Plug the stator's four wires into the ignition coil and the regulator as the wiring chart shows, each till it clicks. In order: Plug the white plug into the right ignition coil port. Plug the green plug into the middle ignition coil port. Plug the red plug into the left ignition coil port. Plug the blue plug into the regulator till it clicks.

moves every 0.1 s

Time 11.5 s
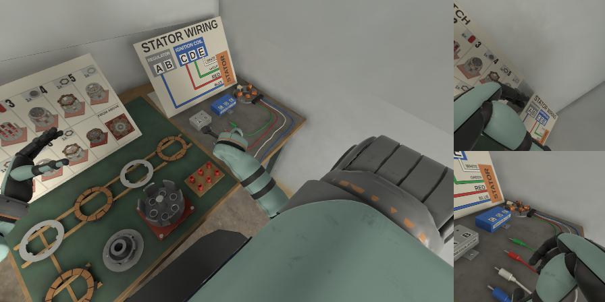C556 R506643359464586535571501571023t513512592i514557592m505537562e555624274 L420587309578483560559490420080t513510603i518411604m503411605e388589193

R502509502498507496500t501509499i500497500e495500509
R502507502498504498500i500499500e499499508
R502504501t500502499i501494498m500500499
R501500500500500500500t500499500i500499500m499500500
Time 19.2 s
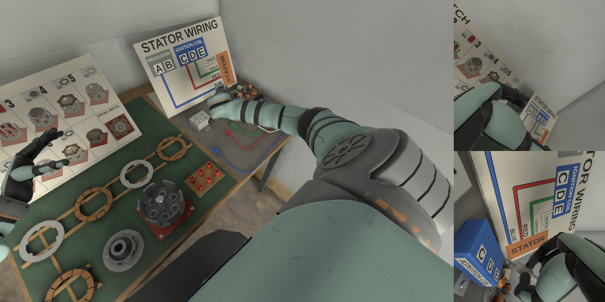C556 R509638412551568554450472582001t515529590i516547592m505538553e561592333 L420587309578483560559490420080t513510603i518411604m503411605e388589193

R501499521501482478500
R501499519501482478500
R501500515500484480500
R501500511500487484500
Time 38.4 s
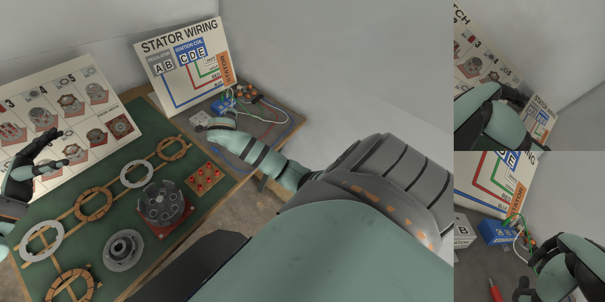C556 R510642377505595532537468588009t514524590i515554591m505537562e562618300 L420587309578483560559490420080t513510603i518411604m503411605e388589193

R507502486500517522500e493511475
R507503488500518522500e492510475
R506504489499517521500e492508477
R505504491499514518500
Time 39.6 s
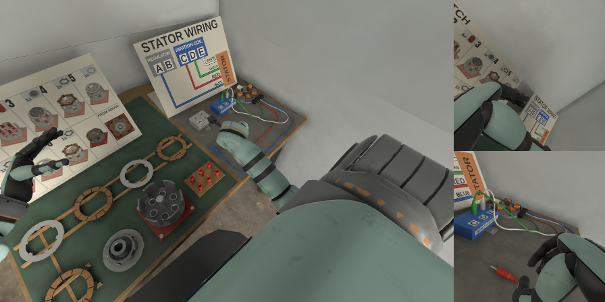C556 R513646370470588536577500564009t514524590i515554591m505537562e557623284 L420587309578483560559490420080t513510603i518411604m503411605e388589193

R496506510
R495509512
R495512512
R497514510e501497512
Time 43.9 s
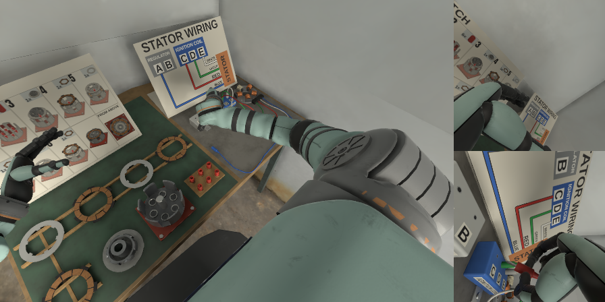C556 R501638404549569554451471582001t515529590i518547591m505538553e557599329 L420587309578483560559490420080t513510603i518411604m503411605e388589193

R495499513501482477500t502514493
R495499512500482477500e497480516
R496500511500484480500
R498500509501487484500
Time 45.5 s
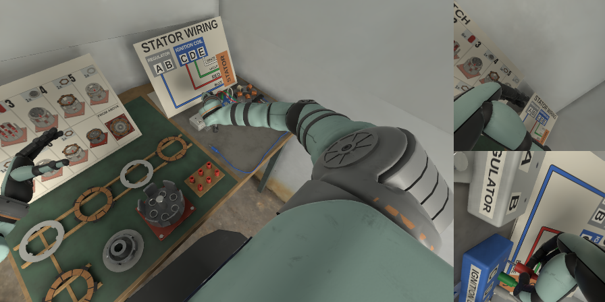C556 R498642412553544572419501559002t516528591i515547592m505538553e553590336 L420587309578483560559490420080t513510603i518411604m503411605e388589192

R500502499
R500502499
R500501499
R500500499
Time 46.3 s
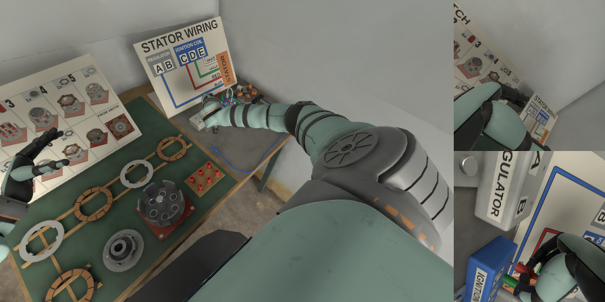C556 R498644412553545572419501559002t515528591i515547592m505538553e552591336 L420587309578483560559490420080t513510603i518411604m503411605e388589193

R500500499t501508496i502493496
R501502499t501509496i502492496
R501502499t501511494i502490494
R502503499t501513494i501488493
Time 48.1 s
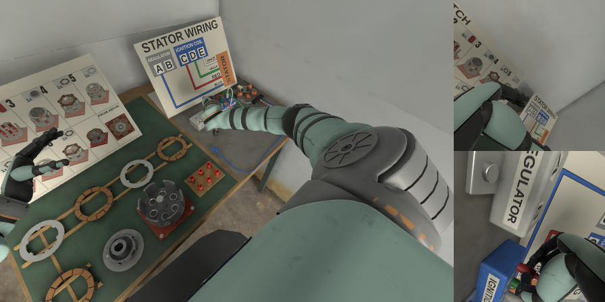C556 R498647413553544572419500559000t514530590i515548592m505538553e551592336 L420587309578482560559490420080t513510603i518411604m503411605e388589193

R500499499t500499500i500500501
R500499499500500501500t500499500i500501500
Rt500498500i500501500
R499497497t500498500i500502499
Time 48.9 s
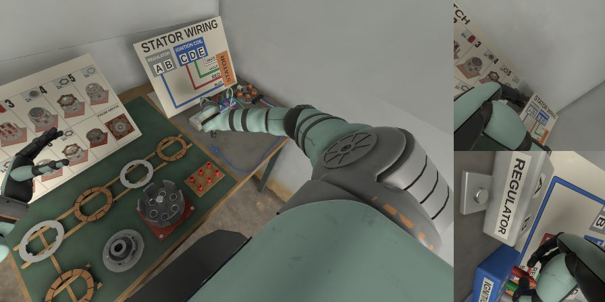C556 R496645408552545572419500559009t514524590i515554591m505538553e553592335 L420587309578483560559490420080t513510603i518411604m503411605e388589192

R496490472500506508500m500500505
R498491471500511514500m500500505
R500493472499516520500m500499504
R501493473499518522500t500499500m500499504
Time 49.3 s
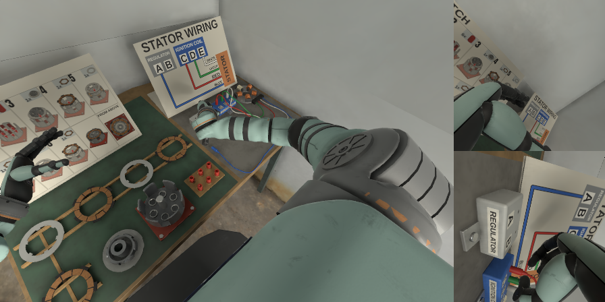C556 R495642395552557563431485571009t514525590i514555592m505537560e556599329 L420587309578483560559490420080t513510603i518411604m503411605e388589193

R502494473500518522500
R503496472500518522500
R504496472500518522500e498521474
R505496472500518522500t501500500e497520473
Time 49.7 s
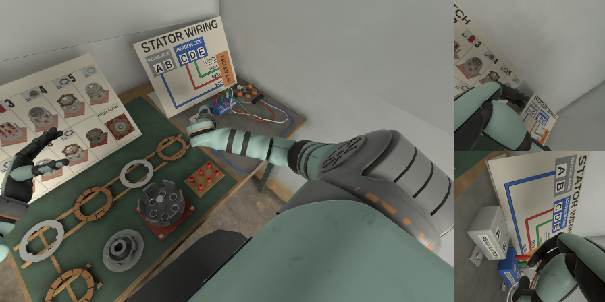C556 R495641383545575549461467586009t514524590i514555592m505536562e556609318 L420587309578483560559490420080t513510603i518411604m503411605e388589193

R505497472500518522500
R506498472500518522500
R506499472499518522500
R506500474499518522500
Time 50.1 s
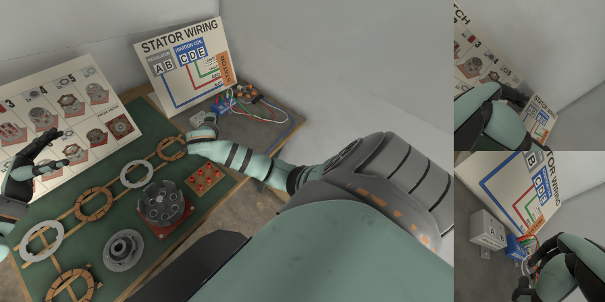C556 R497641370527589538499461592009t515524590i514555592m505536562e555618303 L420587309578483560559490420080t513510603i518411604m503411605e388589193

R506501475500518522500
R505501476500518522500e493511467
R505501477500518522500e494509470
R506502479499518522500e499506477
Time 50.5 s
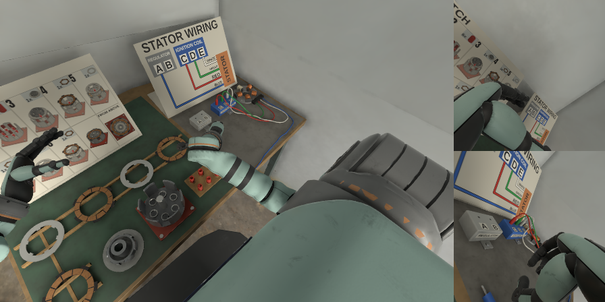C556 R499642360504595532537468588009t515524590i514555592m505536562e552623288 L420587309578483560559490420080t513510603i518411604m503411605e388589193

R506502481499517522500e504502486
R504503483499517522500e506501489
R504504486499517521500e502502485
R504504489499515518500e498502482
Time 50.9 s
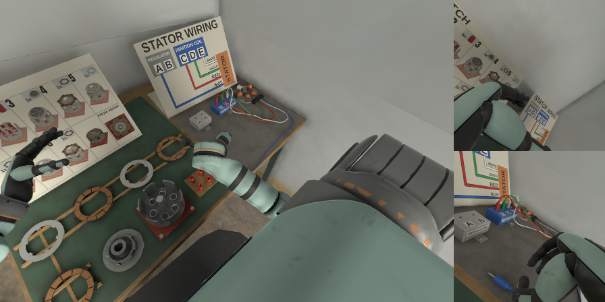C556 R500643352480592533566488574009t515524590i514555592m505536562e554624281 L420587309578483560559490420080t513510603i518411604m503411605e388589193

R503504492500512514500
R501504495500508510500
R501504496500504506500
R501502498500502503500
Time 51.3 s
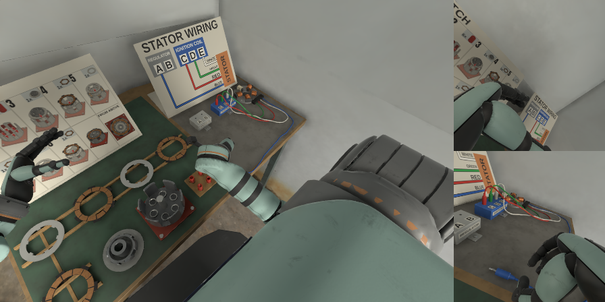C556 R500646350470588536576500565009t515524590i514555592m505536562e554624276 L420587309578483560559490420080t513510603i518411604m503411605e388589193

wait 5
R501499500
hold
R501499500
hold
hold
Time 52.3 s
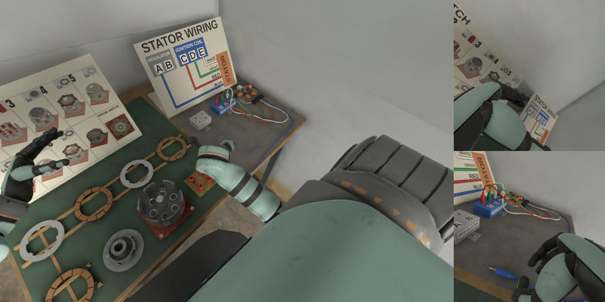C556 R500646350470588536577501564009t515524590i514555592m505536562e554624276 L420587309578483560559490420080t513510603i518411604m503411605e388589193

R499502505500498500500
R497506510500497500500
R496509513500495500500
R496511513500493500500
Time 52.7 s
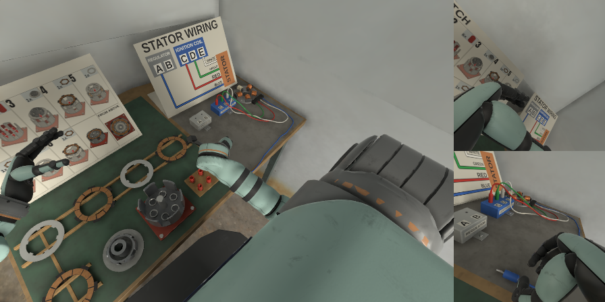C556 R498650355468588534573500569009t515524590i514555592m505536562e555624280 L420587309578483560559490420080t513510603i518411604m503411605e388589193

R497514510500492500500
R498515507500493500500e513496516
R500512504500496500500
R500510502
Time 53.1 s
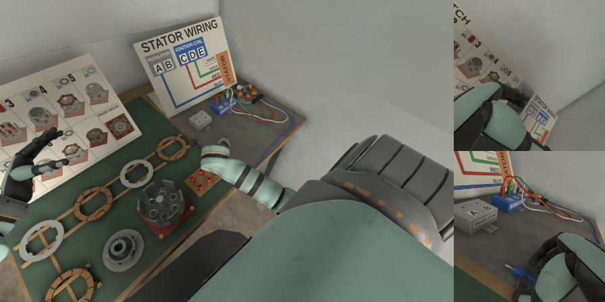C556 R497656357466589531567500574009t515524590i514555592m505536562e559622286 L420587309578483560559490420080t513510603i518411604m503411605e388589193

R500507501
R500504500
R501502499
R501501499
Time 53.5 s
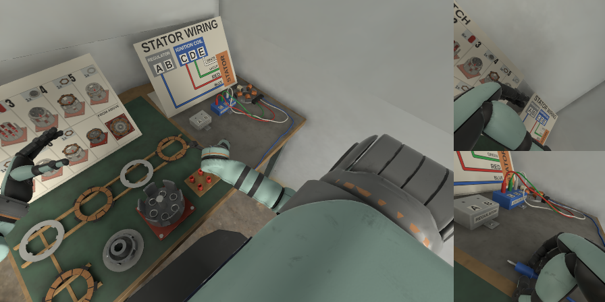C556 R497659358465588531567500574009t515524590i515555591m505536562e559622286 L420587309578483560559490420080t513510603i518411604m503411605e388589193

hold
hold
Rt500505500i501495500
hold
hold
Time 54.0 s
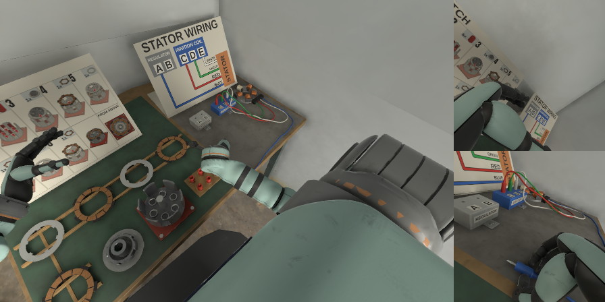C556 R497659358465589531567500574005t515527590i515552591m505536562e559622286 L420587309578483560559490420080t513510603i518411604m503411605e388589193

Ri500495500
Rt499497500i500499500
Rt500502498i501496498m500500499
Rt500507496i501492495m500500497
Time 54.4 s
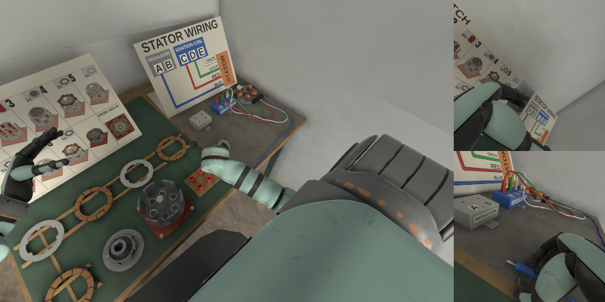C556 R497659358465589531567500574003t515527590i515549591m505536562e559622286 L420587309578483560559490420080t513510603i518411604m503411605e388589193

Rt501512494i502489493
R501497500t501509496i502492496m500500497
R501494500t500506498i501495498m500500497
R500488501t500504499i500496499
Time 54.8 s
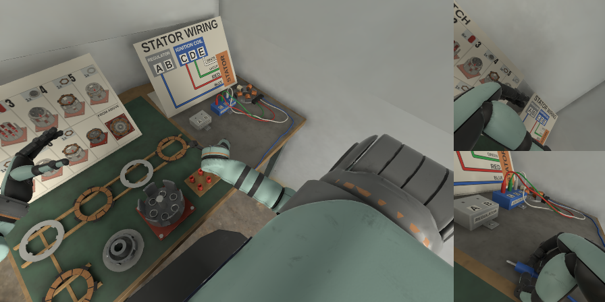C556 R497658358465589531567500574001t515529589i517548590m506536558e559622286 L420587309578483560559490420080t513510603i518411604m503411605e388589193

R498481502501499499500m500500497
R496478504501496495500e495499509
R494478507501491488500t501505498m500500497
R493480510502487482500t501506498i501494498
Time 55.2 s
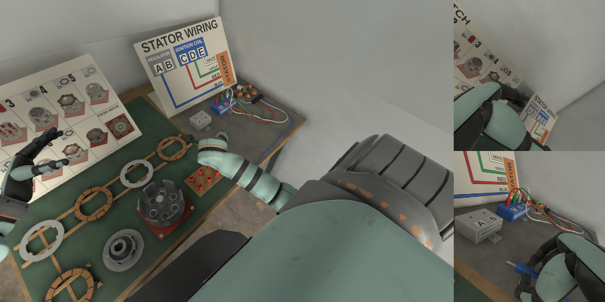C556 R495650360472591530561493579001t515528590i515548591m506536555e557622290 L420587309578483560559490420080t513510603i518411604m503411605e388589193

R492482512502485479500
R492485512502484477500m500501499
R491487513503483477500
R490487514503483477500e495487532
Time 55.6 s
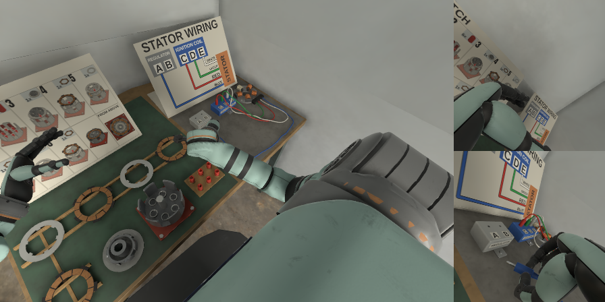C556 R492643365497596529534473590001t515529590i515548592m506537554e553619301 L420587309578483560559490420080t513510603i518411604m503411605e388589193

R490489515502483477500
R489491515502483478500t501506497i501493496m500501499
R489492515502483478500
R489493516502483477500t501508497i502492496
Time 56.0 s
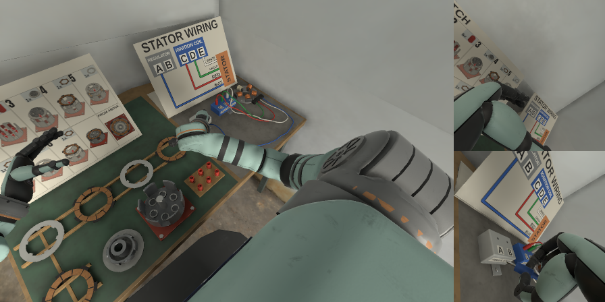C556 R488640373523591536498464593002t515529590i515548592m506538553e551613314 L420587309578483560559490420080t513510603i518411604m503411605e388589193

R489494516502483477500t501509496i502491495
R489495515502483478500t501511495i502490494
R489496515503483478500t501512494i501489493e493479525
R490497515503483478500t502513493i502488492e493478524
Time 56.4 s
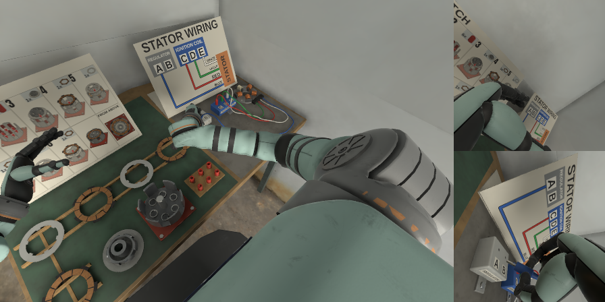C556 R483638380543576548461468586001t515529590i517548592m506538553e547604325 L420587309578483560559490420080t513510603i518411604m503411605e388589193

R492498514502483478500e493480521
R492499513502483478500
R493500512502483478500
R494500511502485479500
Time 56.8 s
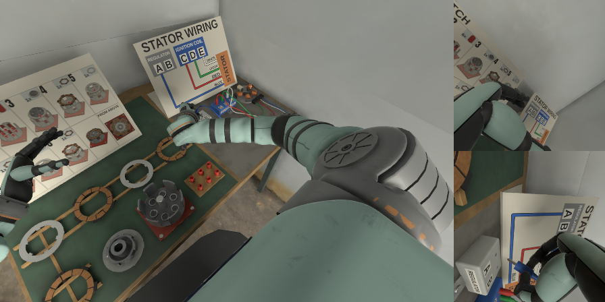C556 R480637387553557563431485571001t516529590i515547591m506538553e545596333 L420587309578483560559490420080t513510603i518411604m503411605e388589193

R496500509501488483500
R498500506501491488500
R499500505500494493500t501511495i502490494
R500500504500496496500t500507497i501493496
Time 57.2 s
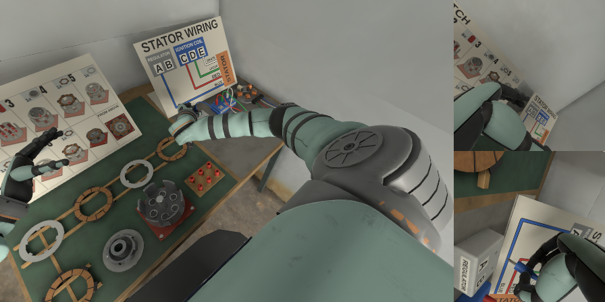C556 R478638391553545572420499560001t516529590i516547591m506538553e543592336 L420587309578483560559490420080t513510603i518411604m503411605e388589193

Rt500505498i501495497
R500498500500500500500
R500498499
Ri501494497
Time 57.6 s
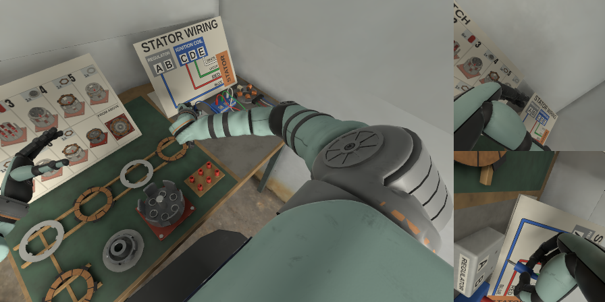C556 R478638392553544573419500559002t516529590i516548591m506538553e543591336 L420587309578483560559490420080t513510603i518411604m503411605e388589192

hold
hold
R499502499501500499500
R498506498501500498500
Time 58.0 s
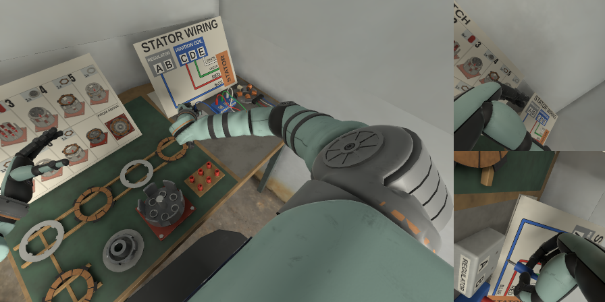C556 R478639392553543573419500559002t516529590i516548592m506538553e542592336 L420587309578483560559490420080t513510603i518411604m503411605e388589193

R499506499
R500506499
R500505499
R501503499
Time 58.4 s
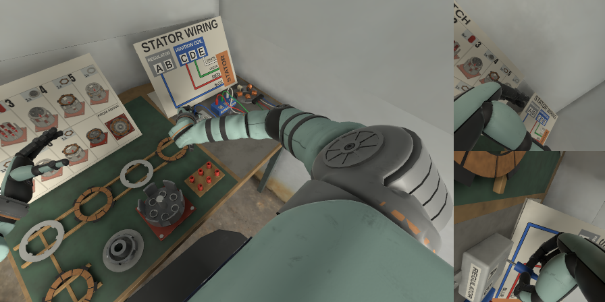C556 R478642392554542573419501559002t516529590i516548592m506538553e541593335 L420587309578483560559490420080t513510603i518411604m503411605e388589193

R501502499
R500502499
R500501499
R501501499
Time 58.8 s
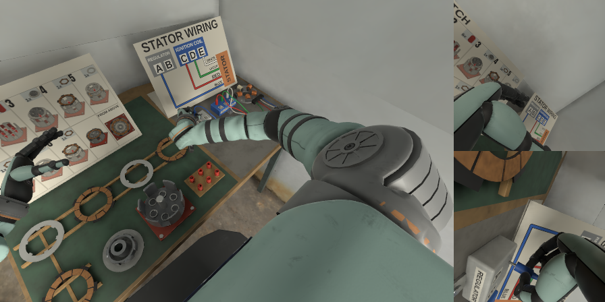C556 R477643391554542573419501559002t515529590i516548592m506538553e540594335 L420587309578483560559490420080t513510603i518411604m503411605e388589193

hold
Rt501507497i501493496
Rt501508496i502491495
Rt501509495i502490494
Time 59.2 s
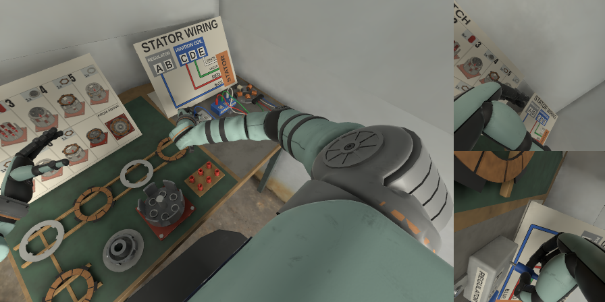C556 R478644392554542573419501559002t515529590i516548591m506538553e540594335 L420587309578483560559490420080t513510603i518411604m503411605e388589193

Rt502512494i503487493
R501500500t502517491i503483489
R501501500t503517490
R501503499t503518490i504483488
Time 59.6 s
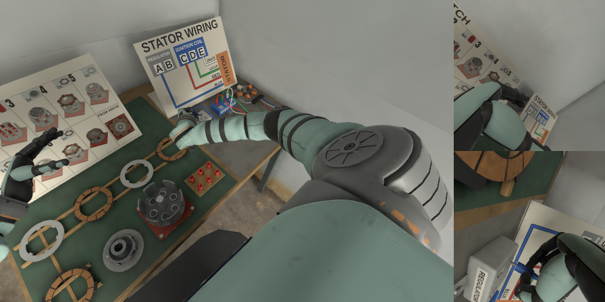C556 R478644392554542573419501559001t515529590i515547591m506538553e540594335 L420587309578483560559490420080t513510603i518411604m503411605e388589193

R501503499
R501503499
R501503499
R502504499e497499501
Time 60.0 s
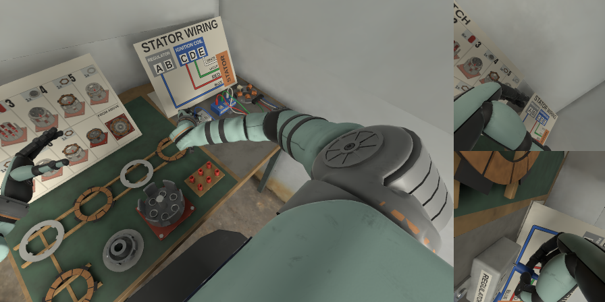C556 R477645392554542573419501559001t515529590i515547592m506538553e539594334 L420587309578483560559490420080t513510603i518411604m503411605e388589193

R502504499
R502505499
R503506499
R503507499
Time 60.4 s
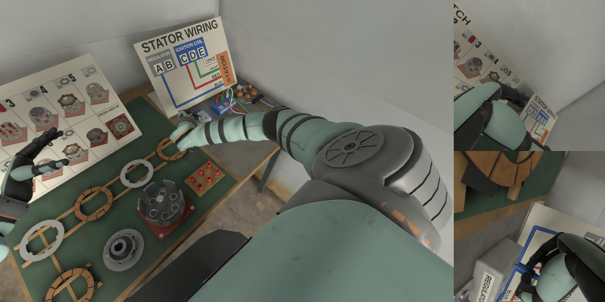C556 R478646392553542573419500559001t514530590i515548592m506538553e539594335 L420587309578482560559490420080t513510603i518411604m503411605e388589193

R503507500500500499500
hold
hold
R501501499t503514493i503486491
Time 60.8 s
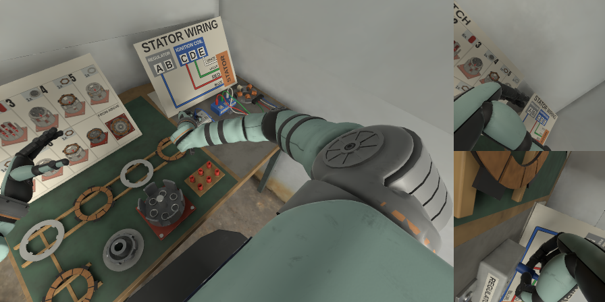C556 R478647392554541573419501559001t514530590i515548592m506538553e539594335 L420587309578482560559490420080t513510603i518411604m503411605e388589193

R500499499t501505498i501495498
Rt500499500i500501500
R500499499t500499500
R499498497t500498500i500502500
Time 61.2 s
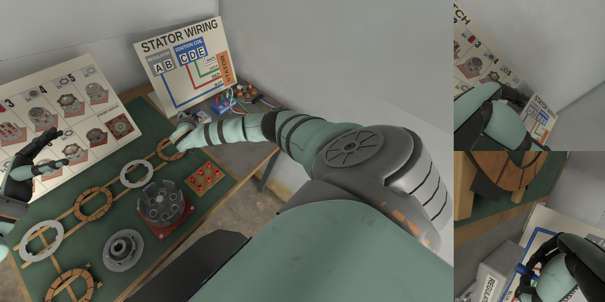C556 R477646391554542573419501559004t514527590i515549592m506538553e538594334 L420586309578483560559490420080t513510603i518411604m503411605e388589193

R498496495t500498500i500502500
R496493491t500495499i499507499m500499501
R494490486500500501500t499489500i498512499m500499505
R492485482500503505500t499486501i498515499
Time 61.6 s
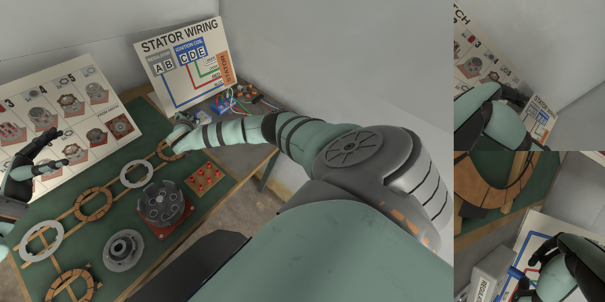C556 R475643386554543573419500559015t514520590i514558591m506537555e539595333 L420586309578483560559490420080t513510603i518411604m503411605e388589192

R492482480500506508500t499486504i498517503m500500505
R495484481499508510500t499485510i499518510m500500505
R498485485499509512500t500484513i500518514
R500485486500509513500t501480509i500513510m500500503e498508492
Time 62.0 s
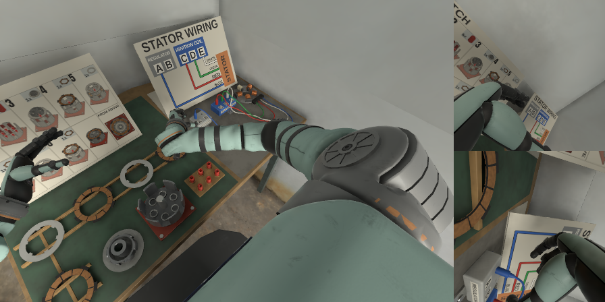C556 R473637379554553565428488569046t513501602i512583604m506537561e539600330 L420587309578483560559490420080t513510603i518411604m503411605e388589193

R501484486500510513500t502487504i501507503e498508492
R502484486499510512500t500493500i500504499
R502484487499509512500t499497499
R503484488500508510500i500503499
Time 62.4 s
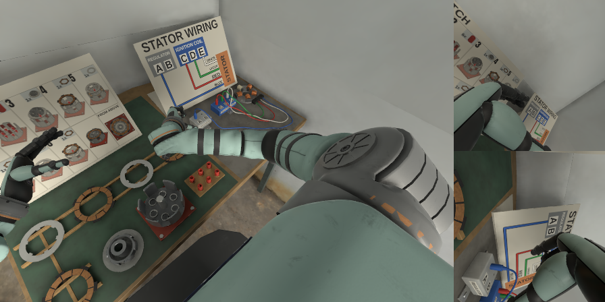C556 R473631373551564557442476578060t513490603i513588604m506537562e539604325 L420587309578483560559490420080t513510603i518411604m503411605e388589193

R504486490500506508500
R504489492500504505500
R504491494500502502500
R502494496
